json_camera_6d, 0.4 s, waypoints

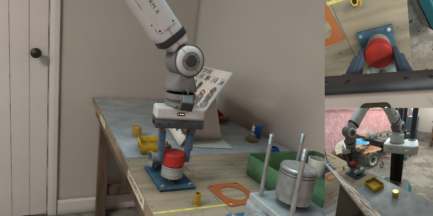R 27 113 639, -9 98 20, -98 -5 -19, 51. Camera 307, 10 -98 -20
{"arm": {"position": [0.027, 0.113, 0.639], "rotation": [0.178, 0.212, -0.961, -0.980, -0.055, -0.194], "gripper": 0.051}}

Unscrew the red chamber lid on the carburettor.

{"arm": {"position": [0.027, 0.112, 0.639], "rotation": [0.887, 0.174, -0.428, -0.452, 0.137, -0.882], "gripper": 0.041}}
